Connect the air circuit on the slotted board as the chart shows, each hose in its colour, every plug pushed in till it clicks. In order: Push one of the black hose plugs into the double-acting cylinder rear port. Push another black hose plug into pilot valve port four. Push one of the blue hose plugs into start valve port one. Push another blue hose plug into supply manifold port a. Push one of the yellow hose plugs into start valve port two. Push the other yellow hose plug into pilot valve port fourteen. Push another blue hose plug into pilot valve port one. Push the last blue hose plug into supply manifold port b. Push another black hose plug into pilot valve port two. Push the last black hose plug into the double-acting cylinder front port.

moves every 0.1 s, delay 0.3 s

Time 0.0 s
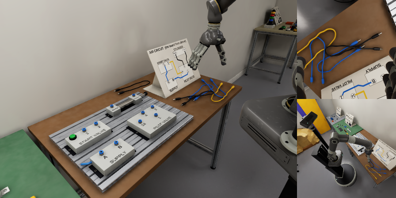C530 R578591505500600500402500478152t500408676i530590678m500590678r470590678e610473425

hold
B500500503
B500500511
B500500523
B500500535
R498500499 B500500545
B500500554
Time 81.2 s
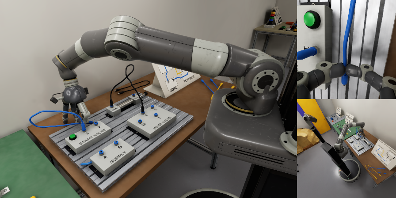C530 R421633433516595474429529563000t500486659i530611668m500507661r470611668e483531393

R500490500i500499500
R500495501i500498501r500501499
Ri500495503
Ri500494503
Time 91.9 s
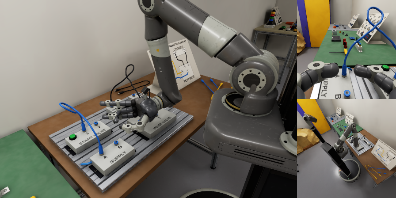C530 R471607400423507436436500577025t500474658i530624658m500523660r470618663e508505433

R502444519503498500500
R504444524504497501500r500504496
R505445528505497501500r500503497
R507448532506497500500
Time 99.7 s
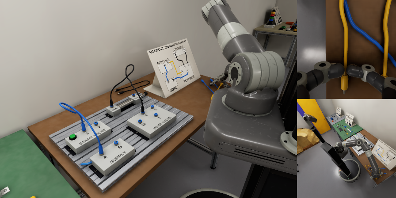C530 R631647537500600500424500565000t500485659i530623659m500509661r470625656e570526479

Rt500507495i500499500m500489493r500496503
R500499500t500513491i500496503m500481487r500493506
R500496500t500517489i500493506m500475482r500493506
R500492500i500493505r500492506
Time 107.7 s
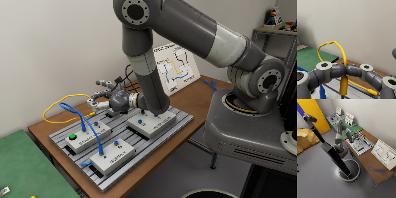C530 R437605430403507522522500598000t500487659i530594676m500508661r470594677e492510376

R497504501
hold
hold
hold
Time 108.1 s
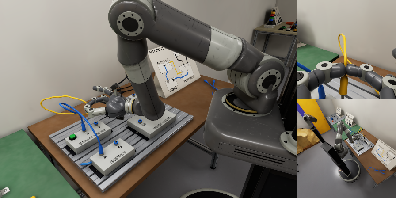C530 R434609430403507522522500598000t500487659i530594676m500508661r470594677e490514377

hold
hold
hold
hold
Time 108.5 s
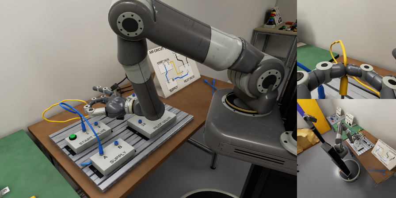C530 R434610430403507522522500598000t500487659i530594676m500508661r470594677e490514377

hold
R501503500
R503507500
R504511500
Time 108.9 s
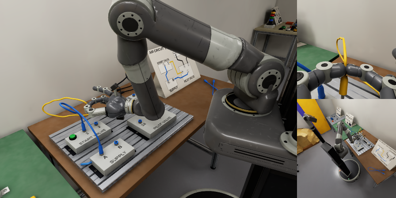C530 R434610430403507522522500598000t500487659i530594676m500508661r470594677e490514377

R504512500
R502511501
R499509501
R497507501
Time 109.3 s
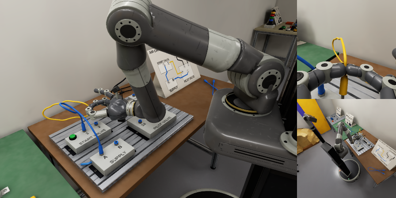C530 R435614430403507522522500598000t500487659i530594676m500508661r470594677e488519376

R497506501
R498504501
R498503500
R500501499
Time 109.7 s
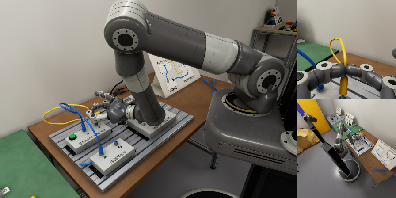C530 R434618431403507522522500598000t500487659i530594676m500508661r470594677e486523377

R502500499e500503495
R504500499
R506500498
R506500498
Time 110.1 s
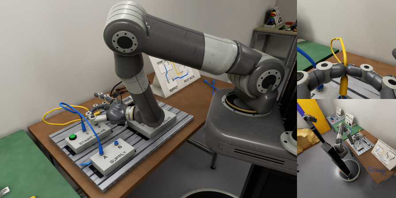C530 R434618431403507522522500598000t500487659i530594676m500508661r470594677e486524376

R505501498
R503501499
R502501499
hold
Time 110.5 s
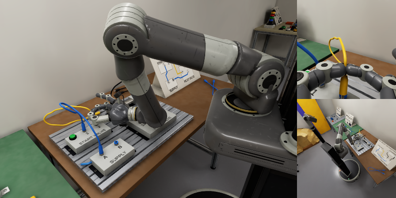C530 R437619430403507522522500598000t500487659i530594676m500508661r470594677e486525374

hold
hold
R499496501
R498490501
R496484501
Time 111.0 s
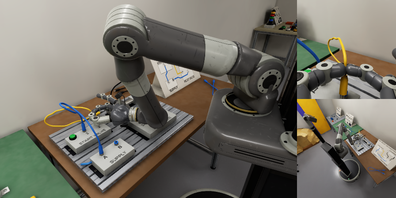C530 R437619429403507522522500598000t500487659i530594676m500508661r470594677e486526374

R495481501
R496484501
R497488500
hold
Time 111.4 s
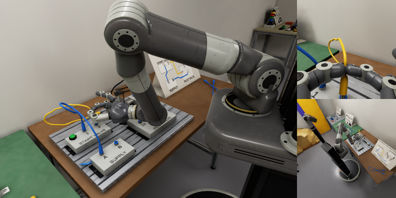C530 R435612430403507522522500598000t500487659i530594676m500508661r470594677e488518375

R500498500
hold
hold
hold
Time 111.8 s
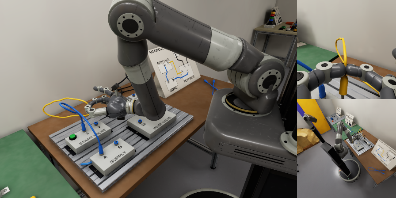C530 R435609430403507522522500598000t500487659i530594676m500508661r470594677e490515375

hold
hold
hold
hold
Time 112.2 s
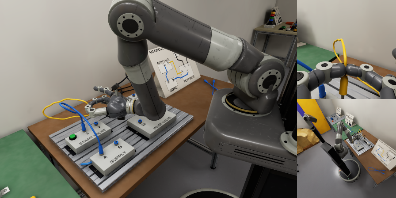C530 R435609430403507522522500598000t500487659i530594676m500508661r470594677e490515375

hold
R501503500
R502506501
R502510501
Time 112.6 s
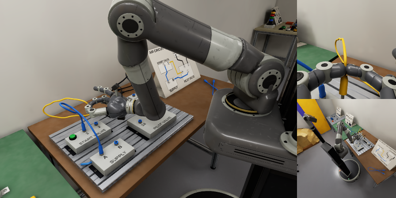C530 R435609430403507522522500598000t500487659i530594676m500508661r470594677e490515375

R502513501
R501512501
R498509501
R497507501
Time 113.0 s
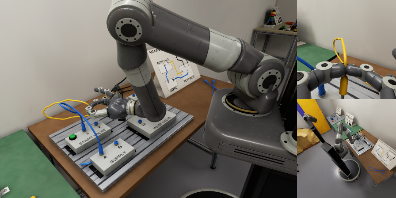C530 R436613430403507522522500598000t500487659i530594676m500508661r470594677e488520375

R497505501
R498504501
R499503501
R501501500
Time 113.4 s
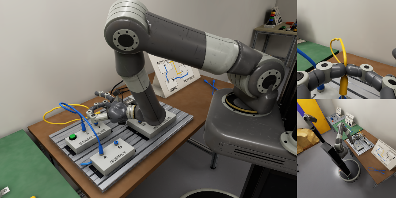C530 R434617431403507522522500598000t500487659i530594676m500508661r470594677e486523376

R503500499
R505500498
R506500498
R505501498
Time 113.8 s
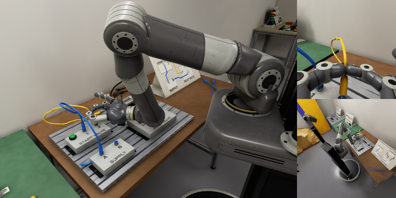C530 R435618431403507522522500598000t500487659i530594676m500508661r470594677e486524376

R503502498
hold
hold
hold
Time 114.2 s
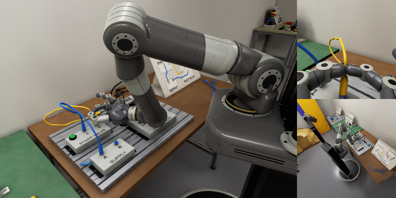C530 R437618430403507522522500598000t500487659i530594676m500508661r470594677e486525375

hold
R500495500
R498490501
R496485501
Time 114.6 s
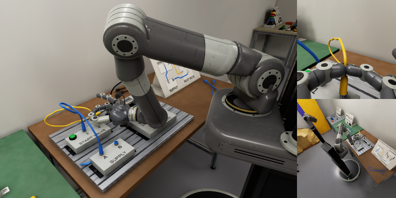C530 R437619430403507522522500598000t500487659i530594676m500508661r470594677e486525374

R495482501
R496483501
R498488501
R499495500
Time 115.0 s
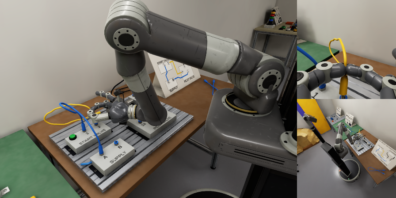C530 R436614430403507522522500598000t500487659i530594676m500508661r470594677e488518375

R499498500
hold
R500500500
hold
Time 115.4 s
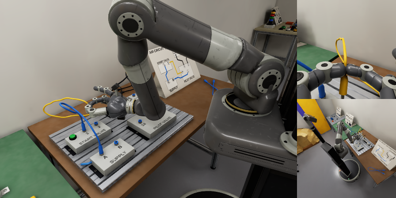C530 R435609430403507522522500598000t500487659i530594676m500508661r470594677e490514376

hold
hold
hold
hold
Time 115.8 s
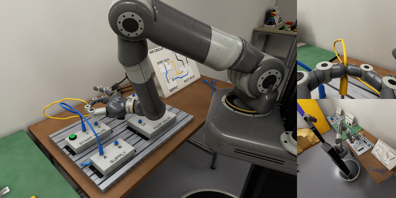C530 R435609430403507522522500598000t500487659i530594676m500508661r470594677e490514376

hold
R499504501
R498509501
R497514502
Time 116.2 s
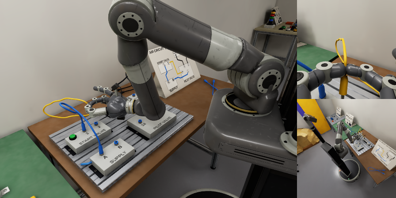C530 R435609430403507522522500598000t500487659i530594676m500508661r470594677e490514376

R496516503
R496515503
R497512502
R497509501
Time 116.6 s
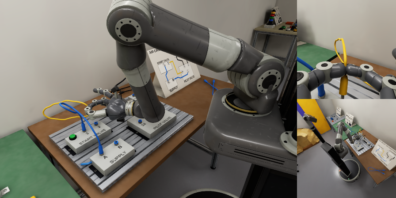C530 R433615431403507522522500598000t500487659i530594676m500508661r470594677e487520377

R496507501
R496505501
R499504500
R501501499
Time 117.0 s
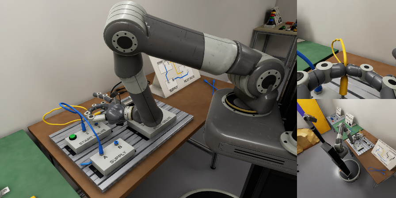C530 R432619432403507522522500598000t500487659i530594676m500508661r470594677e486525378

R503499499
R506498499
R508497498
R508497497
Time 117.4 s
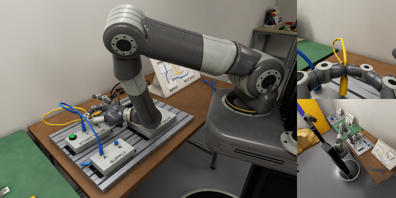C530 R432620431403507522522500598000t500487659i530594676m500508661r470594677e485525377

R508497497
R508499497
R509500497
R509501497
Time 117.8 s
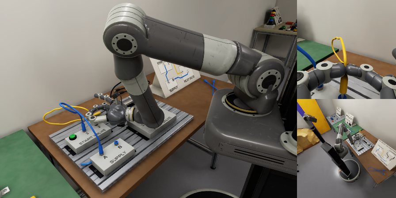C530 R435619430403507522522500598000t500487659i530594676m500508661r470594677e486525376

R509501498
R507502498
R504502498
R502502499
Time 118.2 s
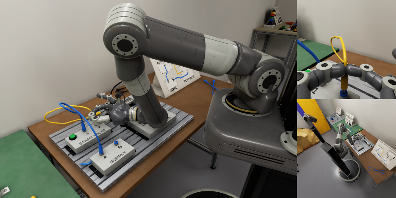C530 R438618429403507522522500598000t500487659i530594676m500508661r470594677e486525374

hold
hold
hold
hold
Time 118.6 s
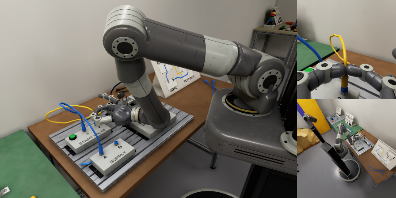C530 R440618429403507522522500598000t500487659i530594676m500508661r470594677e486526373

hold
R500503500500500498500
R500504500500500497500
R501505500499500497500
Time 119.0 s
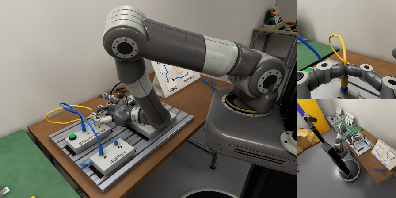C530 R439619429403507522522500598000t500487659i530594676m500508661r470594677e486526373

R501506500499499497500
R501507500
R500509500500500498500
R500510499
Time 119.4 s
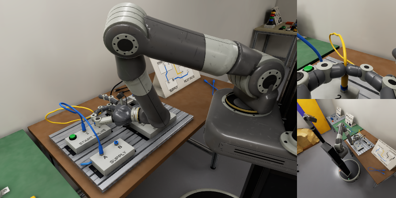C530 R440620429403510521522500598000t500487659i530594676m500508661r470594677e486524375

R501511499
R501510500
R501509499
hold
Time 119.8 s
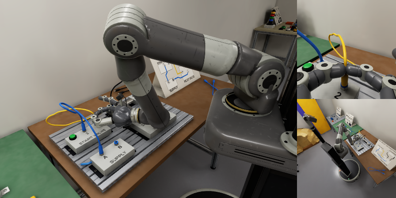C530 R439622429403511522522500598000t500487659i530594676m500508661r470594677e485526375

R502509499t500513492i500501499m500479486r500502499
Rt500511493i500504498m500482488r500504498
R502508499t500509494i500507497m500486491r500507497
Rt500507496i500509496m500489494r500509495
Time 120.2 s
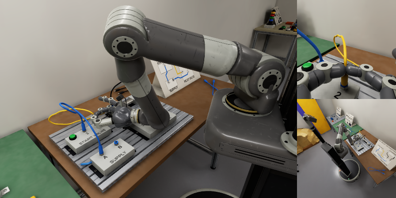C530 R439622429403511522522500598000t500487659i530594676m500507661r470595676e485526375

Rt500505497i500511494m500493496r500511494
Ri500511493r500511493
Ri500510494m500492495r500510494
Rt500506496m500491494
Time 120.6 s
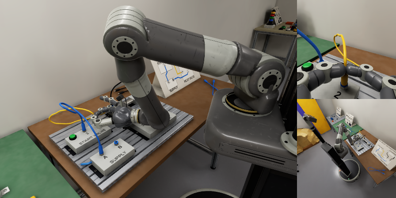C530 R439622429403511522522500598000t500486659i530603672m500508662r470603672e485526375

Rm500490494
Rt500507496
Ri500499501m500489493r500499501
R499501500500500500500t500508495i500498501m500488492
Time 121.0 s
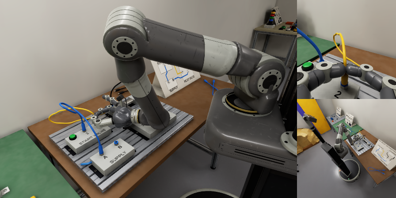C530 R439622429403511522522500598000t500486659i530613666m500508662r470613666e485527375

Rm500487492r500498502
R500503500t500509495i500498501r500498501
Rt500509494i500498501m500486491
Rt500510494i500497502m500485491r500500499
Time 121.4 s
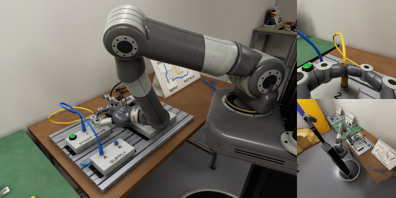C530 R439622429403511522522501598000t500486659i530611667m500508661r470612667e485526375

R500500500500500500500i500497502m500484490r500497501
Ri500497502r500497502
Rt500511493i500497502m500483489r500496503
Ri500497502r500497502
